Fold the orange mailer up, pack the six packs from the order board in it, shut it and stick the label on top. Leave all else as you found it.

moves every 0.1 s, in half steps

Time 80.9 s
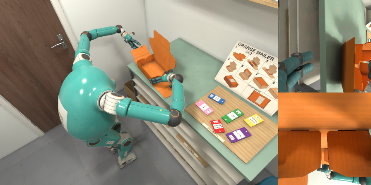C549 R512735488458553573414503449126t500406633i512588638m488590635e520700373 L468731586566562458532426441092t500581642i512473647m488472647e366685572

Lt500473504
Ri500499500 Lt500478501
Ri500499501 Lt500481499
Lt500483499
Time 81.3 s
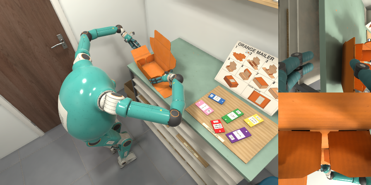C549 R512735489458553573414503449126t500406633i512588637m488593634e520700373 L468731586566562458532426441062t500552646i512473647m488472647e366684572

Lt500486500
Lt500488500
Lt500488500
Lt500491498i500506498m500507498
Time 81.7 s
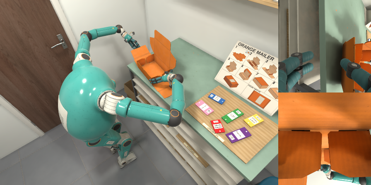C549 R512735488458553573414503449126t500406633i512588638m488593634e520700373 L468731586566562458532426441046t500535646i512473647m488472647e366684572

Lt500480494i500516495m500516495
L508506497498500500500t500499500i500499500m500499500
L523520493494504497500t500502502
L532524484491506495500
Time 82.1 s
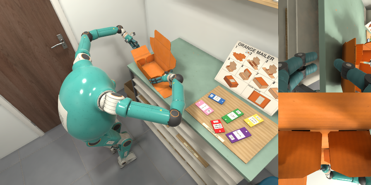C549 R511735488458553573414503449126t500406633i512588638m488593634e520700373 L469732585566562457532425442029t500525643i512479645m488479645e368687572

L529512472494504497500t500502501m500495501
L523496463494500497500
L521490459489500495500i500499500
L524492454487498492500e498504498
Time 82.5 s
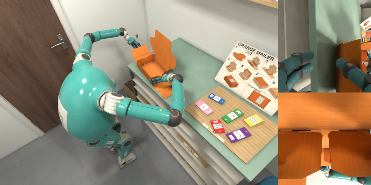C549 R511735488458553573414503449126t500406633i512588638m488593634e520700373 L475733577567556451528420447040t500529645i512473646m488472647e371690573

L530494452484494486500e496508499
L532492449486492486500
R500502500 L531488447489494491500
L531476445493498495500
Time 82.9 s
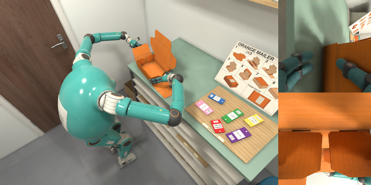C549 R512735488457553573414502449126t500406633i512588638m488593634e519700373 L482731567573545449523413456040t500529645i512472646m488472647e370691572

L529476446496500497500
L527482446496500499500
L525490448
L522496455502500502500
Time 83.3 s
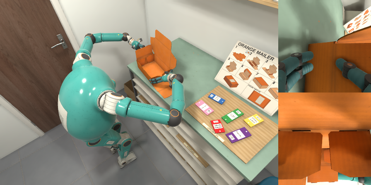C549 R512735488458553573414502449126t500406633i512588638m488593634e519700373 L488727555574542448522412459039t500529645i512472646m488472647e372691572

L519500461508500503500
L516502466515500506500
L512506468524498511500t500502501
L510508470530498512500t500504501
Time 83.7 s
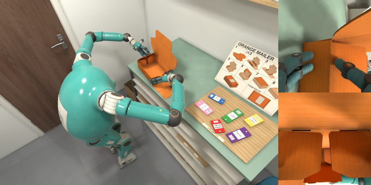C549 R512735488458553573414502449126t500406633i512589637m488593634e519700373 L492727549573550454526417450037t500527644i512472646m488472647e375686573

L509508475534496514500t500504502
L508508481536496515500t500502501
L504508487537498517500
L505510489537500519500
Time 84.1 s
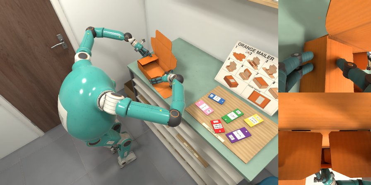C549 R512735488458553573414502449126t500406633i512589637m488593634e519700373 L493727545568567470534435433041t500530646i512472646m488472647e381675572

L505510489537500519500e545458490
L505510493537500519500e543464490
L503510494537500519500t500499500
L503512494537500519500
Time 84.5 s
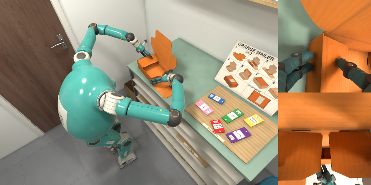C549 R512735488458553573414502449126t500406633i512589637m488593634e519700373 L494729543560579486540456420042t500531646i512472646m488472647e390668570

L503510496537500519500
L503516496535498520500t500499500
L503518496535498520500
L502522498532500516500t500499500
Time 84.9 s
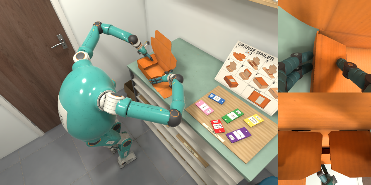C549 R512735488458553573414502449126t500406633i512589637m488593634e519700373 L495731542548587510545486412041t500530646i512472646m488471647e401665567

L500534502525500509500
L499544504519498504500t500499500m500501500
L497546504
L496536503
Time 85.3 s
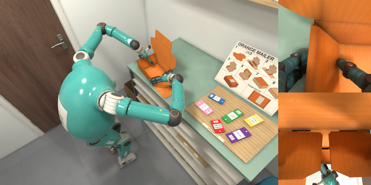C549 R512735488458553573414502449126t500406633i512589637m488593634e519700373 L495737542544587522545499411041t500530646i512472646m488472647e407667565

L498520502502500500500
Lt500498500
hold
hold
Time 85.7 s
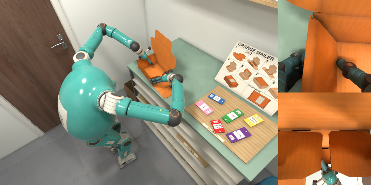C549 R512735488457553573414502449126t500406633i512588638m488593634e520700373 L494740542545587523545500411040t500529646i512472646m488472646e407668565

L499504504t500499500i500505500m500505500e502496498
L497504506e496494501
L497504508t500500499
L497506508i500499500m500505500
